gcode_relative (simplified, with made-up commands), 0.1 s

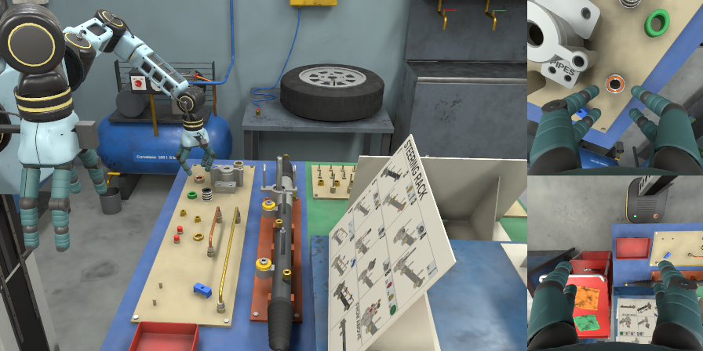R 308 -361 411, 0 0 -100, 0 100 0, 112, tips 19 -66 131, 19 66 131, -19 66 131, -19 -66 131. L 300 475 42, 0 0 -100, -87 -50 0, 41, tips 19 29 131, 19 -29 131, -19 -28 131, -19 29 131. Base. Camera 594 -893 757, -5 88 -47, 100 6 0

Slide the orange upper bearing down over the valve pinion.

T2 G91 G1 X0.3 Y-0.6 Z-6.8 A0.0 B0.0 C0.2 S41.3
